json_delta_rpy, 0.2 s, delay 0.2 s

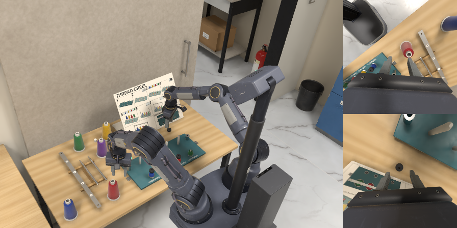R 643 -169 67, 0 0 -100, -50 86 0, 55. L 396 327 182, 0 0 -100, 64 77 0, 43. Base. Camera -525 847 1436, 58 -51 -64, -62 -78 7

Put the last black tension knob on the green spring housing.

{"right": {"position": {"x": -0.9, "y": -1.8, "z": -17.3}, "rotation": {"roll": -0.5, "pitch": -0.5, "yaw": -0.5}}}
